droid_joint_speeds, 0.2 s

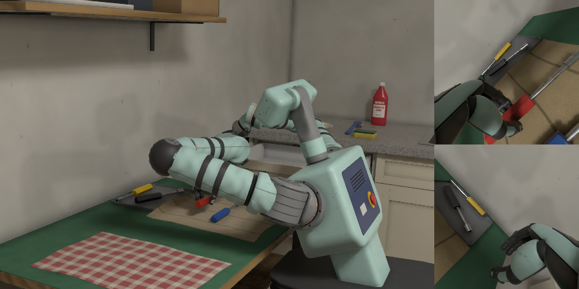R joints 107 87 -53 131 103 -102 104, 554 -208 946, 17 0 -99, 99 -1 17, 32, tips 12 17 105, 18 61 106, 4 62 105. L joints 125 48 -76 128 109 -116 146, 487 13 866, 1 -1 -100, -100 0 -1, 17, tips 13 -20 105, 17 -49 106, 4 -49 106. Torso joints 72. Base. Camera -257 1437 1369, 44 -88 -20, -89 -45 3

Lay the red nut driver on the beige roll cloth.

[0.00, 0.00, 0.00, 0.00, 0.00, 0.00, 0.00, 0.61, 0.000, 0.000, 0.000, 0.000, 0.000, 0.000, 0.000, 0.000, 0.000, -0.11, -0.11, -0.21, 0.23, -0.28, 0.00, 0.33, 0.97, 0.000, 0.000, 0.000, 0.000, 0.000, 0.000, 0.000, 0.000, 0.000, 0.000, 0.000, 0.000, 0.00]
